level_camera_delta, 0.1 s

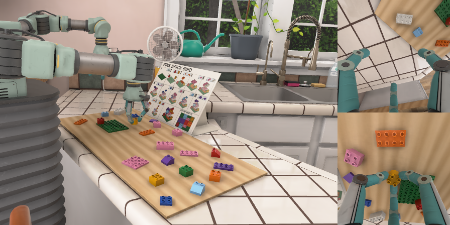R -133 392 1191, 1 100 1, -98 1 -22, 25, tips 0 -21 144, 18 11 144, -17 10 145. L -333 249 1474, 0 100 0, 27 0 -96, 118, tips 0 67 147, 58 -33 147, -58 -33 147. Base. Camera 442, 1 28 96, 100 -5 0

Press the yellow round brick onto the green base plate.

R464497490499456499485t500517491i478486486m522488487 L500500500500500500484t500495500i490506500m510506500 B500500500
